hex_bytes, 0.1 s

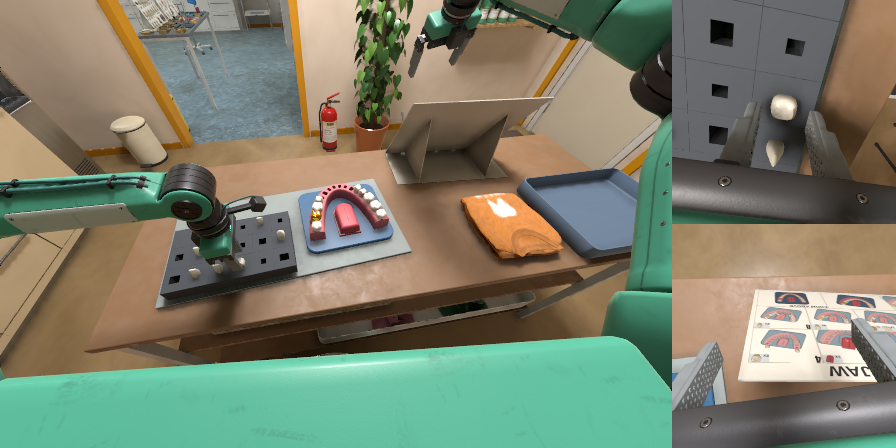R 260 205 707, 2 91 42, 95 -15 28, 110. L -233 458 265, 0 100 1, 24 1 -97, 38. Base. Camera 546, 0 78 62, 100 0 0

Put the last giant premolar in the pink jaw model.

8008008008008008000007FF7F885F800800800A66800800800
